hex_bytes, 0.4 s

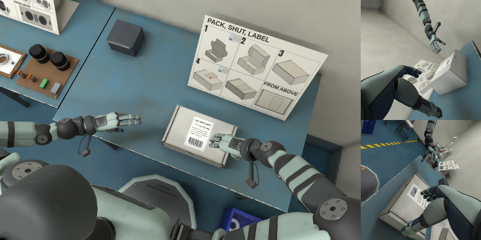R 139 819 151, 0 100 2, -86 -1 51, 81, tips 13 -9 104, 18 88 104, 3 88 105, -11 88 102. L -185 852 249, 66 73 15, -72 68 -16, 81, tips 13 11 103, 20 -89 104, 5 -89 105, -8 -34 55. Base. Camera 1777, -1 95 30, 100 1 0

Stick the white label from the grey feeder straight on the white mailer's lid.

7614327358107FF912000800800800800800800800800800800800800800800800800800800000800800800800800800800800800800800800800800800
